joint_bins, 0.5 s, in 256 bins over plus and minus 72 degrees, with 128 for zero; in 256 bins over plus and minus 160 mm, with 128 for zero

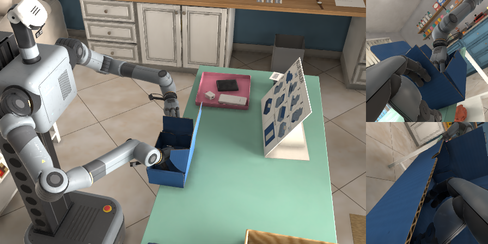R joints 44 43 -65 101 58 -35 -35, 576 4 800, 43 7 -90, -1 100 7, 66, tips 13 5 123, 27 87 124, 6 88 124, -13 41 66. L joints 1 49 -7 102 120 -54 -76, 514 202 850, 27 -59 -76, -31 69 -65, 60, tips 17 -8 123, 27 -85 124, 6 -85 124, -13 -40 67. Torso joints 632. Base. Camera 912 -1077 1985, -20 74 -64, 97 25 -2

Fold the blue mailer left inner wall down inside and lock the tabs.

128 128 128 128 127 128 128 171 128 128 128 128 128 128 128 128 128 128 128 128 155 120 120 109 129 107 119 164 128 128 128 128 127 129 128 128 128 128 128 128 128 128 128 128
